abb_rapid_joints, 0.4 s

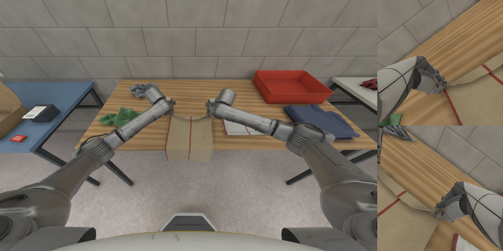R joints 51 40 -61 95 35 -64 63, 729 -133 52, -2 9 -100, 99 10 -1, 0, tips 17 44 135, 25 54 136, 8 51 136, -11 51 132. L joints 44 28 -43 89 27 -72 48, 743 118 53, -1 -9 -100, -99 10 1, 0, tips 19 -51 134, 27 -58 137, 5 -43 131, -11 -51 131. Torso joints 725. Base. Head 0 49. Camera 135 0 621, 66 0 -75, 0 -100 0
T_ROB_R: MoveAbsJ [51.3,40.2,-60.5,94.8,34.8,-63.6,62.6], vmax, fine, tool0;
T_ROB_R: g_MoveTo 0.0;
T_ROB_R: Set_thumb [17.4,43.9,134.7];
T_ROB_R: Set_index [25.3,53.7,135.6];
T_ROB_R: Set_middle [8.3,51.4,135.5];
T_ROB_R: Set_ring [-11.2,51.1,131.6];
T_ROB_L: MoveAbsJ [44.0,27.7,-42.9,89.5,27.2,-72.1,48.0], vmax, fine, tool0;
T_ROB_L: g_MoveTo 0.0;
T_ROB_L: Set_thumb [18.6,-50.7,133.6];
T_ROB_L: Set_index [27.1,-58.0,136.9];
T_ROB_L: Set_middle [5.1,-43.1,130.8];
T_ROB_L: Set_ring [-11.2,-51.0,131.4];
Set_torso [725.3];
Set_base [0.0,0.0,0.0];
Set_head [0.1,48.6];

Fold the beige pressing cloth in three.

T_ROB_R: MoveAbsJ [55.8,35.5,-62.5,81.5,36.9,-59.2,59.2], vmax, fine, tool0;
T_ROB_R: g_MoveTo 0.3;
T_ROB_R: Set_thumb [22.4,80.1,116.6];
T_ROB_R: Set_index [19.4,32.4,125.5];
T_ROB_R: Set_middle [5.8,40.0,129.6];
T_ROB_R: Set_ring [-11.2,51.2,131.6];
T_ROB_L: MoveAbsJ [49.7,23.8,-44.1,74.9,28.0,-66.0,44.9], vmax, fine, tool0;
T_ROB_L: Set_thumb [22.0,-82.2,116.4];
T_ROB_L: Set_index [19.5,-32.8,124.9];
T_ROB_L: Set_middle [5.4,-40.6,129.0];
T_ROB_L: Set_ring [-11.2,-51.8,131.5];
Set_base [0.0,0.1,0.0];
